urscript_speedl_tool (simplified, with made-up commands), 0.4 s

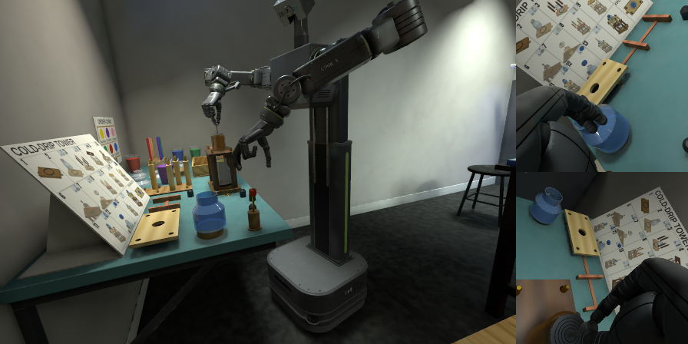R -171 12 962, 2 100 5, -48 6 -88, 3, tips 13 27 105, 14 48 106, 6 37 56, -8 35 50, -18 34 45. L -21 127 611, 0 100 0, 100 0 3, 65, tips 13 0 105, 20 -78 105, 5 -78 105, -8 -34 55, -18 -33 50. Base. Camera 1032, -2 24 97, 100 7 0

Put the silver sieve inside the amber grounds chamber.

right: speedl(in_tool([0.001, 0.005, 0.083, 0.00, 0.00, 0.00]), a=5)
right: rq_move(255)
right: set_thumb([0.000, 0.000, 0.000])
right: set_index([0.000, 0.000, 0.000])
right: set_middle([0.000, 0.000, 0.000])
right: set_ring([0.000, 0.000, 0.000])
right: set_little([0.000, 0.000, 0.000])
left: speedl(in_tool([0.000, 0.000, 0.000, 0.00, 0.00, 0.00]), a=5)
left: rq_move(48)
left: set_thumb([0.000, 0.000, 0.000])
left: set_index([0.000, 0.000, 0.000])
left: set_middle([0.000, 0.000, 0.000])
left: set_ring([0.000, 0.000, 0.000])
left: set_little([0.000, 0.000, 0.000])
set_base([0.000, 0.000, 0.000])
